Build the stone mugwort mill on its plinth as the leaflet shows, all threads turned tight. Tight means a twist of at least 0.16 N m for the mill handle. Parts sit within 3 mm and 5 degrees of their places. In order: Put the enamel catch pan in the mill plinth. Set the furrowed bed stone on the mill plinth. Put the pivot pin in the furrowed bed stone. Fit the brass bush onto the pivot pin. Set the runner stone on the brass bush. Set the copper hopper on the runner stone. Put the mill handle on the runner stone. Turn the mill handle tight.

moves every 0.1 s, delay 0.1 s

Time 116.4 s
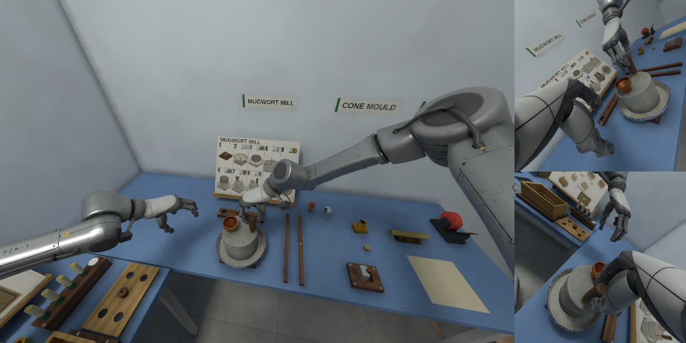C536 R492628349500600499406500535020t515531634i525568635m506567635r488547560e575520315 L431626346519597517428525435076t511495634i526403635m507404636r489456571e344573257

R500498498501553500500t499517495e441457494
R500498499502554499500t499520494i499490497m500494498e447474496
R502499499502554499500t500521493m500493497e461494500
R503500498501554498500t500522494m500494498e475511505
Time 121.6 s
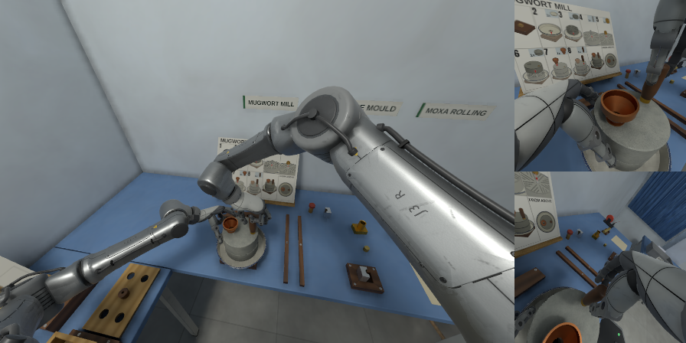C536 R493629349500600500599500512041t514522634i526579636m507579636r489544571e527529315 L468653358557579477458503409104t509510633i526387635m507387635r489456571e371614279

R500499498500453500500
R500499498500462500500
R500499498500476500500
hold
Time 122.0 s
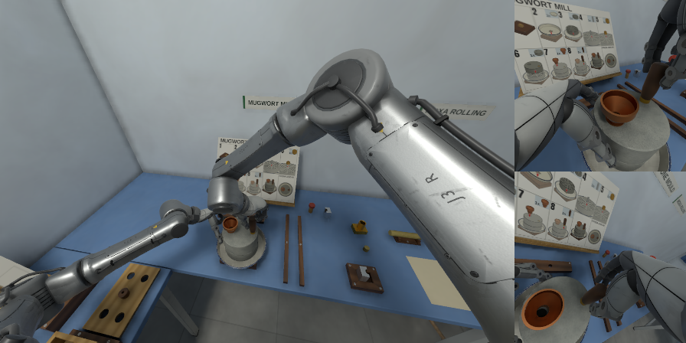C536 R493629349500600500570500571041t514522634i526579636m507579636r489544571e531517313 L468653358557579477458503409104t509510633i526387635m507387635r489456571e371614280

hold
Ri500499500m500499500 Lt500497501i500502501m500501500
R501499499t501504500i500495500m500495500 Lt501494501i500507501m500504500
Rt501507500i500492500m500492500 L501499498t501494501m500505500
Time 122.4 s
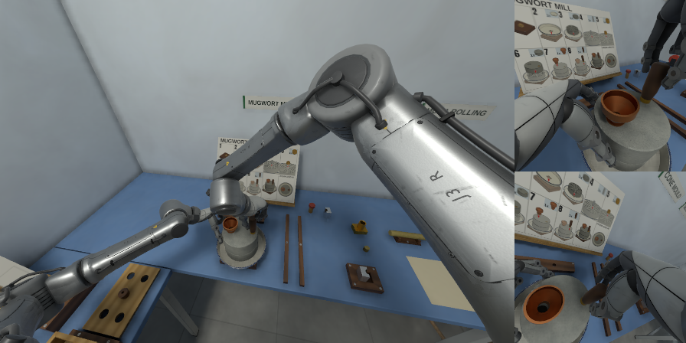C536 R493629349500600500570500572038t514523634i526577636m507577636r489544571e531516313 L468653358557579477458503409101t509507634i526391636m507389635r489456571e371614280

Rt502510500i500494500m500494500 Lt501496500m500505500
Rt501504500i500494500m500494500 Lt500501500i500498500m500505500
R501499499501501500500t500499500i500498500m500498500 Lm500505500
R501499499501502500500t500506498i499496499m500496498r500500499 Li500499500m500505500
